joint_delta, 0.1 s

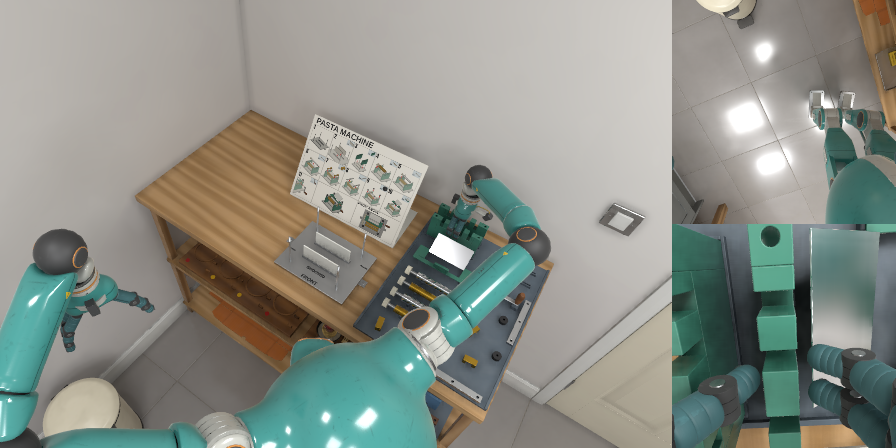R joints 63 109 -72 78 -67 74 48, 347 -659 100, 1 0 -100, -42 91 0, 27, tips 0 -23 145, 12 22 147, -12 22 147. L joints 150 93 -98 102 -52 115 -46, 331 330 408, 0 0 -100, 0 -100 0, 126, tips 0 75 145, 12 -74 147, -12 -74 147. Torso joints 469. Base. Camera -221 211 1249, 52 -36 -78, -51 -86 6

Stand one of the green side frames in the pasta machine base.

R500500500500500500500491t500505500i500495500m500495500 B500500500
